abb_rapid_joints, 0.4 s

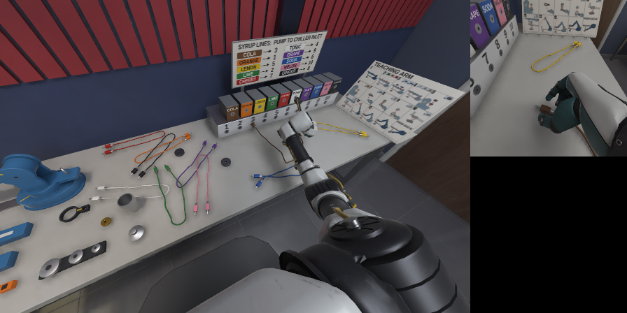R joints 25 36 70 -9 -72 110, 517 -636 53, 52 -15 -84, -28 -96 0, 16, tips 15 25 124, 16 69 125, 7 43 74, -10 40 66, -21 39 60. Torso joints 353. Base. Head -25 48. Camera 79 -39 600, 58 -28 -76, -42 -91 1
MoveAbsJ [25.3,36.2,69.9,-8.8,-72.3,109.7], vmax, fine, tool0;
g_MoveTo 16.2;
Set_thumb [15.0,24.9,124.1];
Set_index [15.5,68.7,125.2];
Set_middle [6.5,43.4,73.9];
Set_ring [-10.1,40.4,65.7];
Set_little [-21.1,39.1,59.5];
Set_torso [352.6];
Set_base [0.0,0.0,0.0];
Set_head [-25.0,48.0];

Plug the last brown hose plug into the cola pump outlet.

MoveAbsJ [24.1,35.7,69.3,-10.5,-70.5,114.1], vmax, fine, tool0;
Set_thumb [15.2,24.3,123.9];
Set_index [15.1,69.3,125.1];
Set_ring [-10.2,40.3,65.6];
Set_little [-20.7,39.1,59.6];
Set_base [0.0,-0.1,0.0];
